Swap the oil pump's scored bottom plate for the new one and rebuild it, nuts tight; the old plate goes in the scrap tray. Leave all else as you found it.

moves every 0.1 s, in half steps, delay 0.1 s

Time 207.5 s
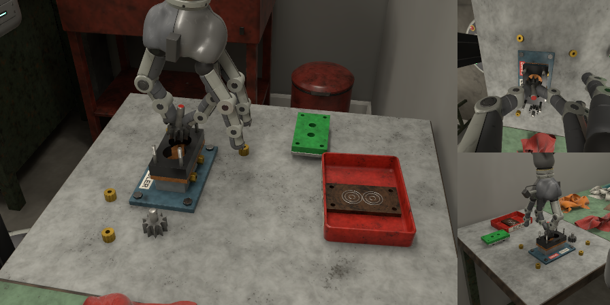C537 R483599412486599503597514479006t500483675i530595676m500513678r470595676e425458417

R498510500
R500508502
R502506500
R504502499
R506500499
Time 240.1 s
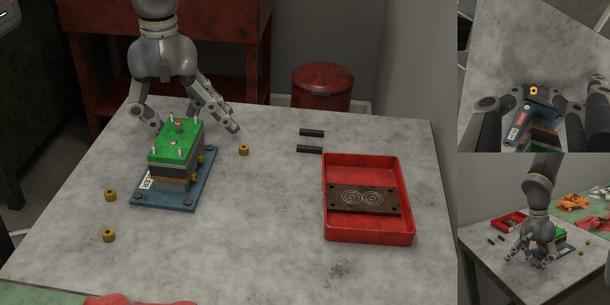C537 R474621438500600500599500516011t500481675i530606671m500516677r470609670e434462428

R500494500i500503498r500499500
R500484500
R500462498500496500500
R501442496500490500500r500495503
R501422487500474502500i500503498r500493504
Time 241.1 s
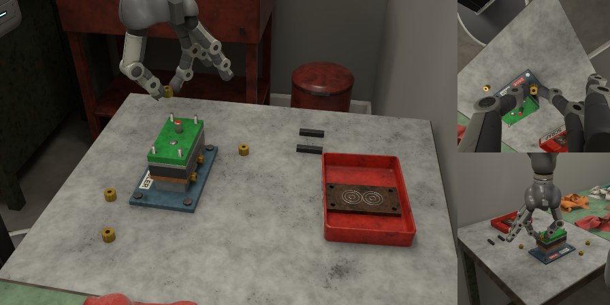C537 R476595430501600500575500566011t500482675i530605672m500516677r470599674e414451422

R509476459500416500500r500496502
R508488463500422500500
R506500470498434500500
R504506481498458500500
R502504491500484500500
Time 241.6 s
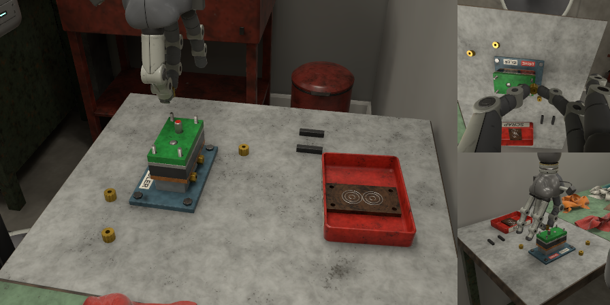C537 R478592421500600500514500599011t500482675i530605672m500516677r470595676e410451414

hold
hold
hold
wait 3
R500506500
R500510500500498500500
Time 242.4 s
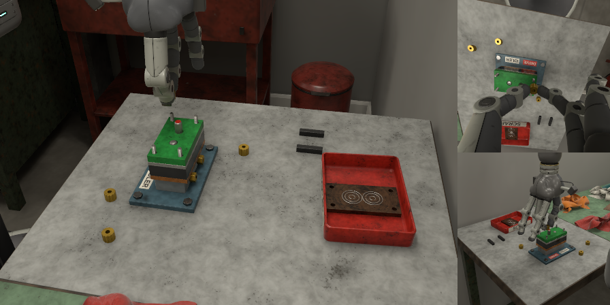C537 R478592420500600500511500599011t500482675i530605672m500516677r470595676e410451413

R500512500
R500510500
R500510500
R500512498
R500512498
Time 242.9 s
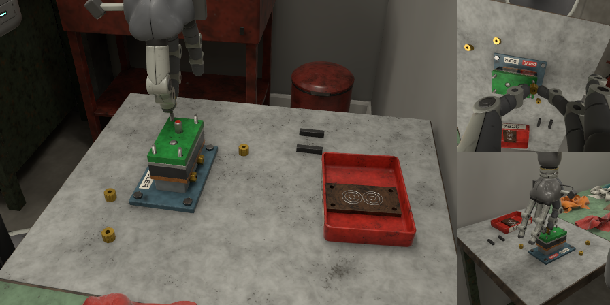C537 R478595420500600500510500600011t500482675i530605672m500516677r470595677e412453412

R500510500
R498510500e506506490
R498510500
R500510500
R500510500
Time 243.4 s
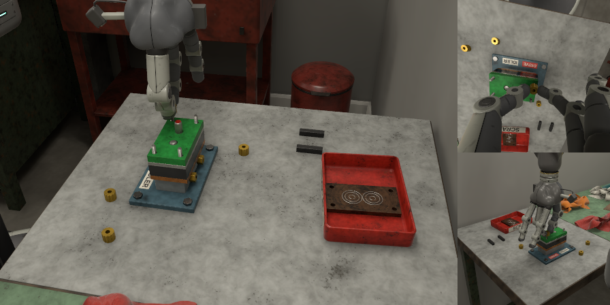C537 R478598420500600500510500600011t500482675i530605672m500516677r470595677e414454410

R500510500
R500510500
R500508500
R500504500
hold
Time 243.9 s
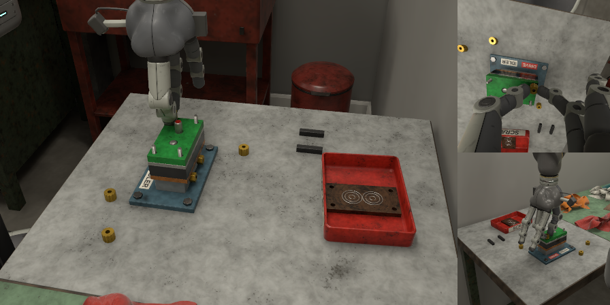C537 R478601420500600500510500600011t500482675i530605672m500516677r470595677e416455409

R500500500
hold
R500500500500514500500
R500500500500556500500
R500500500500594500500
R500500500500608500500
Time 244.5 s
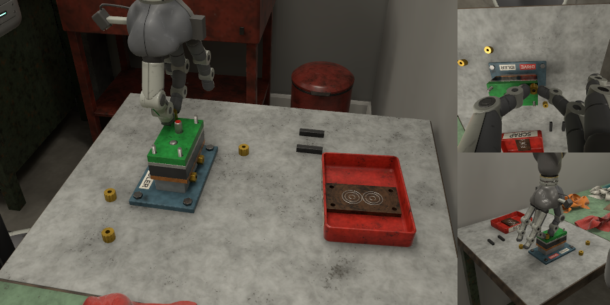C537 R478601420500600500538500592011t500482675i530605672m500516677r470595677e416455411

R500500500500610500500
R500500500500610500500
R500500500500608500500
R500500500500608500500
R502500500500608500500
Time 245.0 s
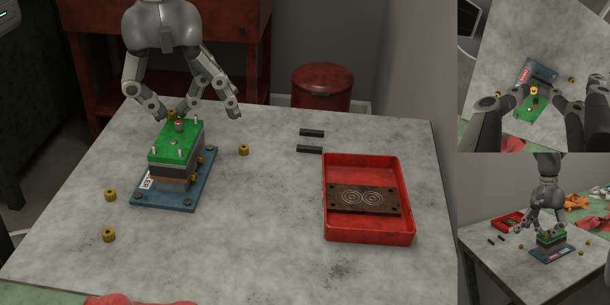C537 R478601420500600500599500511011t500482675i530605672m500516677r470595677e418453420

R500500500500608500500
R500500500500596500500t500507498i500502499m500490497
R500500500500554500500t500502499i500501500m500498499
R500498500500500500500t500499500m500501500
R500496500500444500500t500498500m500502500
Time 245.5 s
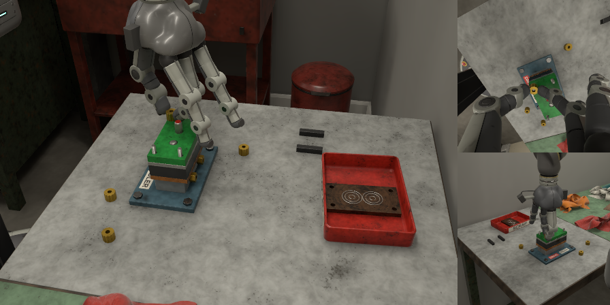C537 R478601420500600500580500440013t500481675i530606672m500517677r470595677e419453427

R500494500500406500500t500497500m500502500
R500496500500392500500
R500500500500390500500i500502499r500502499
R500506500500390500500t500499500i500508494m500501500r500512493
R500508500500392500500t500498500i500508495m500502500r500517491
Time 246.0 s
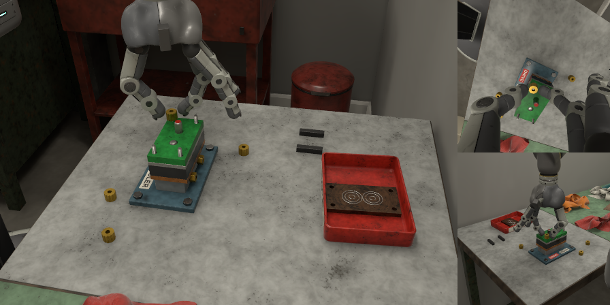C537 R478600420500600500596500528018t500478675i530606672m500519677r470596676e418453421

R500504500500392500500i500513490r500519488
R498500500500390500500t500504500i500514488m500496500r500519486e494508462
R498500500500390500500t500504500m500496500
R500500498500406500500t500504500
R500500500500448500500t500501500i500502498
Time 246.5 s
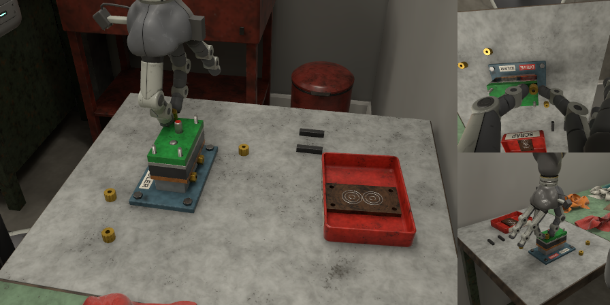C537 R478601420500600500524500597016t500479676i530623658m500518678r470623659e417455412

R500500500500500500500t500505498i500498502m500492497r500497503
R500500500500556500500t500509496i500496504m500485494r500493506
R500500500500596500500t500510496i500493506m500484493
R502500500500608500500t500510496i500492506m500484493r500492506
R500498500500610500500i500492506m500484494r500492506
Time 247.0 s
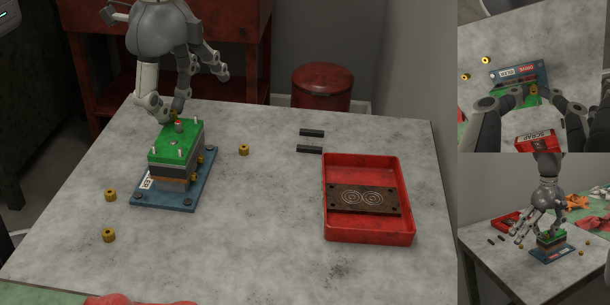C537 R478601420500600500557500582013t500481675i530619662m500517677r470618663e417455413

R500498500500610500500i500492505r500492506
R500500500500608500500i500492505r500492505
R500500500500608500500i500492505r500492505
R500498500500610500500i500492505r500494504
R500498500500610500500i500492504r500494504
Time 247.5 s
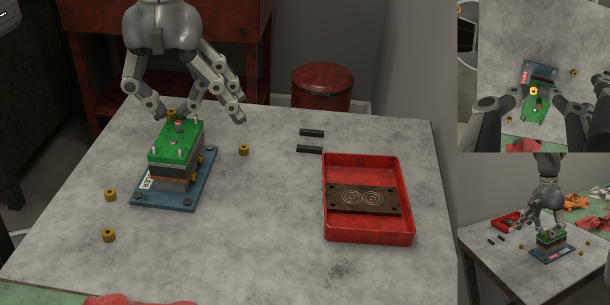C537 R478601420500600500599500490013t500481675i530607670m500516677r470605671e419453422

R500500500500594500500t500507498i500497502m500490496r500497501
R500498500500552500500t500502499i500503498m500497499r500501499
R500496500500500500500t500499500i500505497m500501500r500504497
R500494500500444500500t500498500m500502500r500504498
R500494500500404500500t500498500
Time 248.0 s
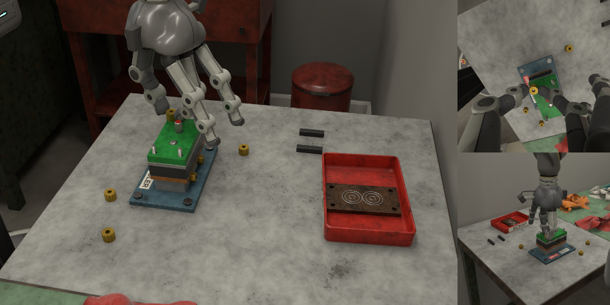C537 R478601420500600500585500447016t500479675i530605670m500518678r470604672e419453426

R500496500500390500500
R500500500500390500500i500506496m500502500r500506496
R498506500500392500500t500499500i500512493m500503500r500512491
R498508500500392500500t500498500i500513491r500513491
R500504500500390500500i500510492r500512491
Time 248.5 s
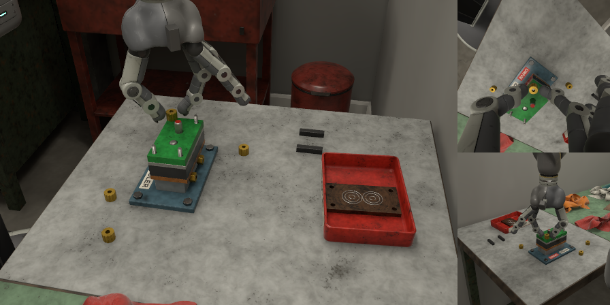C537 R478601420500600500588500547020t500477675i530615664m500521677r470614666e418453419

R500500500500390500500t500504501i500508494m500497501r500509493e496508462
R500500500500392500500
R500500498500406500500m500496500
R500500500500448500500t500503499m500497499
R500500502500500500500t500506498i500496503m500492497r500499501
